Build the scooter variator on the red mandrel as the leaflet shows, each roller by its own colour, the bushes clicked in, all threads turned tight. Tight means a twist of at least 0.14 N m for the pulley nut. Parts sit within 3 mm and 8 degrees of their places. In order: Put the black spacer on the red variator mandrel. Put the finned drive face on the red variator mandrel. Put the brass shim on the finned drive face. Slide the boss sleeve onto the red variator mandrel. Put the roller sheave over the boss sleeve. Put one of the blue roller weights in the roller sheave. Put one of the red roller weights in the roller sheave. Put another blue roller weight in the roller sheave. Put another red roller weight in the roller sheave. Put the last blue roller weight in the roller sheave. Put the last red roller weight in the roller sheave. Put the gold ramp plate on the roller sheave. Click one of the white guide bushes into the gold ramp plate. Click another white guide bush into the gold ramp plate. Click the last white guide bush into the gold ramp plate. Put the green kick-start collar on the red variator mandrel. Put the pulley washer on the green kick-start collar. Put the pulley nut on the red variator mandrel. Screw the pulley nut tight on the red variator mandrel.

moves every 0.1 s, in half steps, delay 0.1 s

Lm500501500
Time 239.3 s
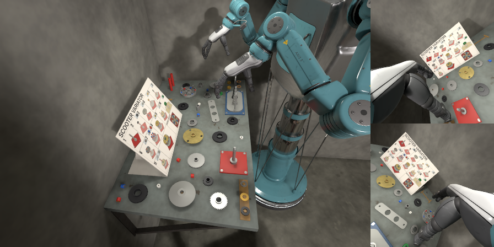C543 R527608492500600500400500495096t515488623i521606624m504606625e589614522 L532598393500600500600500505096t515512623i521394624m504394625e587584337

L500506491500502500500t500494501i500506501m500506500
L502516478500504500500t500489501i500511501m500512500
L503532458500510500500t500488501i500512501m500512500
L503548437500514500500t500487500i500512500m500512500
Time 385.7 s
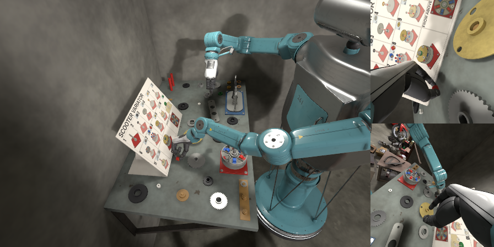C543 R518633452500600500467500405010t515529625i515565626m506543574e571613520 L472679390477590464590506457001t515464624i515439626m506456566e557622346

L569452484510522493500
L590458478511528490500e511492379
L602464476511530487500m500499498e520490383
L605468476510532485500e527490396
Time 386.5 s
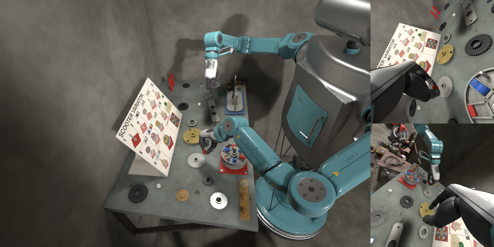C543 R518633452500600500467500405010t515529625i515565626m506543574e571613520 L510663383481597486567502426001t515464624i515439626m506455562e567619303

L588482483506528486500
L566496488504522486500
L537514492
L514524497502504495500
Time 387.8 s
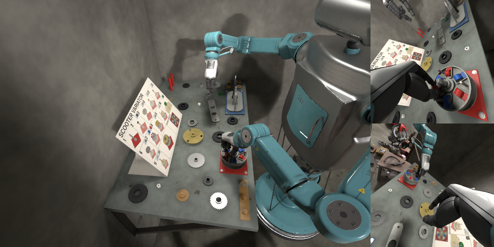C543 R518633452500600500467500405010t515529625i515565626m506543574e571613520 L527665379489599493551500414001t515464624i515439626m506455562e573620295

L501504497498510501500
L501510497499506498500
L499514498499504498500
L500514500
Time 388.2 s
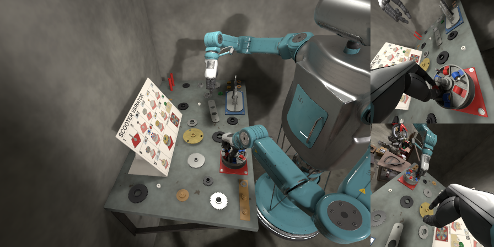C543 R518633452500600500467500405010t515529625i515565626m506543574e571613520 L527667379489599493546499411001t515464624i515439626m506455562e573620295

hold
hold
L500500500
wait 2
Lt500496499i501505499
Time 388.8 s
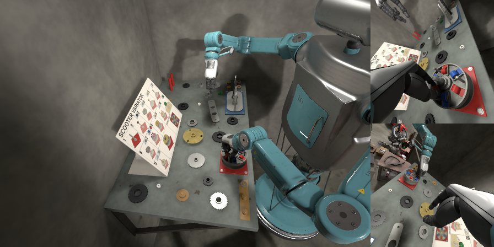C543 R518633452500600500467500405010t515529625i515565626m506543574e571613520 L527668379489599493545499411001t515464624i515439626m506455562e573621295

L500502500t500499500i500501500
L500500500t500501500i500499500
Lt500502500i500498500
L500496500t500502500i500498500
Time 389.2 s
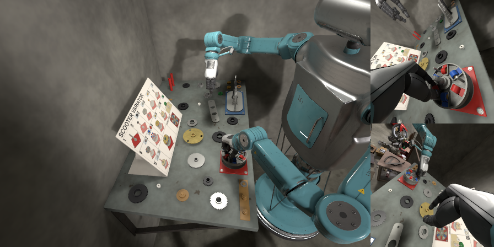C543 R518633452500600500467500405010t515529625i515565626m506543574e571613520 L527668379489599493545499411004t515465625i515437626m506455562e573621295

L500494500t500503500i500497500
L500482500t500504500m500500502
L500466500t500504500i500500499e494478497
L500446500m500501507e489468497
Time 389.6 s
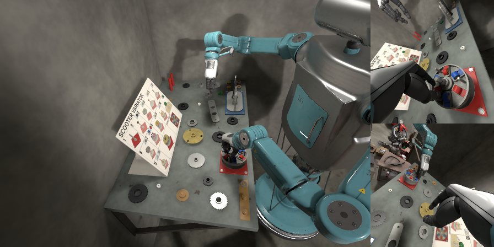C543 R518633452500600500467500405010t515529625i515565626m506543574e571613520 L527664379489599493545499411009t515469625i515435626m506455564e573618295

L500436500i500501500m500503506e489464497
L500442500m500501507
L500458500m500499504
L500478500m500499504
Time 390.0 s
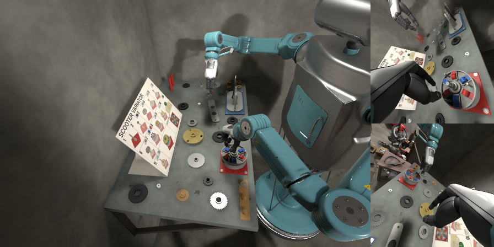C543 R518633452500600500467500405010t515529625i515565626m506543574e571613520 L527653379489599493545499411009t515470625i515435626m507457571e571612294

hold
hold
hold
B502502495
B509505482
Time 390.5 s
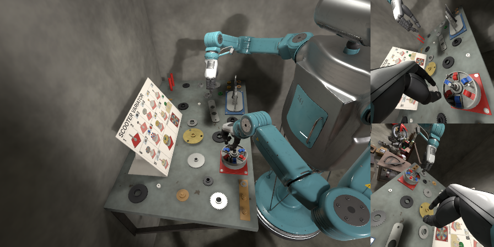C543 R518633452500600500467500406010t515529625i515565626m506543574e571613520 L527652379489599493545499411009t515470625i516436626m507456574e570612295

B518510464
B526514449
B531517440
B531517440
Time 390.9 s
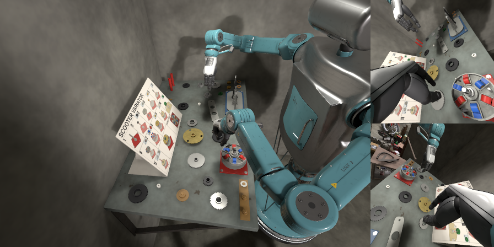C543 R516633462500600500454500411010t515529625i515565626m506543574e578613522 L515652389488599495532499405009t515470625i516436626m507456574e546612299

B527514447
B520510461
B510505480
hold
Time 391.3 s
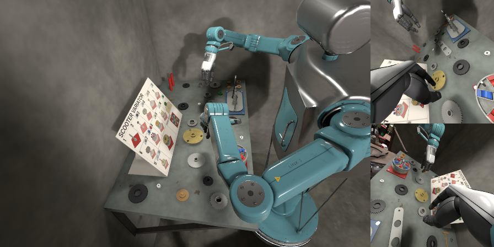C543 R515633471500600500444500417010t515529625i515565626m506543574e584613523 L505652398488599496520499402009t515470625i516436626m507456574e525612305

hold
hold
hold
hold
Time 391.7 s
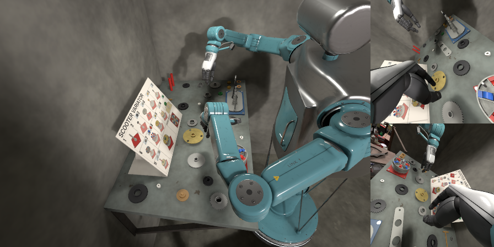C543 R516633471500600500444500417010t515529625i515565626m506543574e584613523 L506652398487599496521499402009t515470625i516436626m507456574e526612305

L500500500
hold
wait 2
Lt500506501i499493501
Lt500519502i499479502
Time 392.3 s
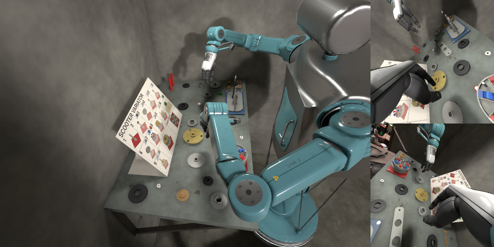C543 R516633471500600500444500417010t515529625i515565626m506543574e584613523 L506652398487599496521499402009t515471625i515436626m507456574e526612305

Lt500532501i499467500
Lt500534498i500467497
Lt500524496i501479496
hold
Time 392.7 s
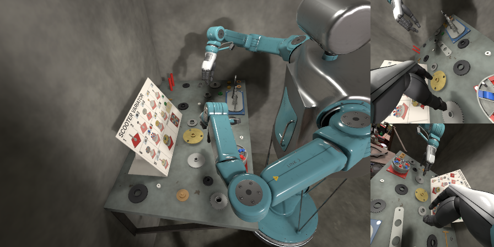C543 R516633471500600500444500417010t515529625i515565626m506543574e584613523 L506652398487599496521499402061t515504625i514400625m507456574e526612305

hold
hold
L496502505501502497500t500493501i500503501
L492506511501504497500t501487501i500509501
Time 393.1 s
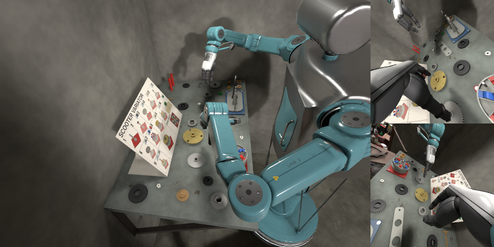C543 R516633471500600500444500417010t515529625i515565626m506543574e584613523 L506652398488599496520499402071t515511623i515394624m507456574e526612306

L486512521502508495500t501486500i500511502
L483516527501512493500t500488495i500512500
L476520535502514490500t500488488i500512492
L472522542502516487500t500488484i500511488
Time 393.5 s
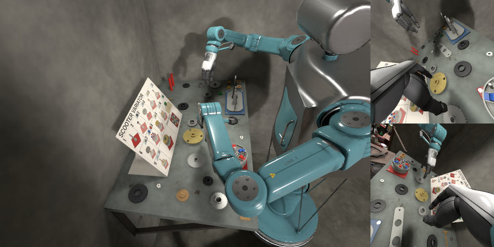C543 R516633471500600500444500417010t515529625i515565626m506543574e584613523 L503655403492600498514499401046t516494622i515409625m507456574e524614312

L470524545502518487500t501491487i501511484
L469524548502518487500t500494493i501510489
L467526549500518487500i500503494
L466526547500518487500t500496499i500502498
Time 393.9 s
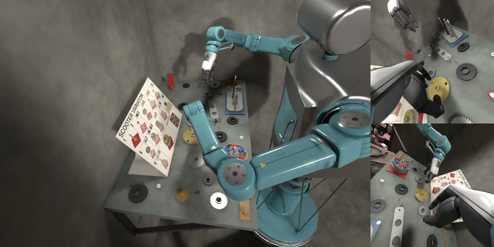C543 R516633471500600500444500417010t515529625i515565626m506543574e584613523 L497660413502600499501499400027t516482607i516424608m507456574e521617326

L468532546500518487500t500499499i500501499
L470538543501518488500t500498499i500504499m500500499
L477544534500514491500t500501500i500501500m500500501
L483548524500508496500t500499500i500502500m500500499
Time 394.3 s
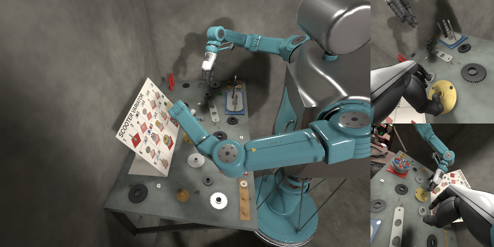C543 R516633471500600500444500417010t515529625i515565626m506543574e584613523 L491667422512599499487500401024t516480606i517426607m507456573e521619344

L489546513499504498500m500500501
L494538505
L498526501t500497500i500503500m500500498
L499518498t501500500i500500501m499500500
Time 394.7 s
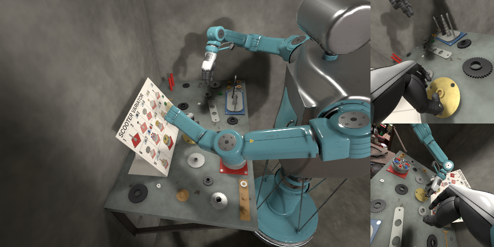C543 R516633471500600500444500417010t515529625i515565626m506543574e584613523 L489676425514599498484500401022t516479606i517428607m507456574e523621351

L499510498500500500500m500500501
hold
Li500499500
hold
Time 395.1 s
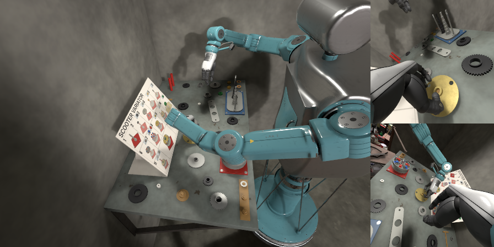C543 R516633471500600500444500417010t515529625i515565626m506543574e584613523 L489677425514599498484500401022t517479606i517427608m507456575e524622351

hold
L498510501
L496520502
L497526504
L498526501
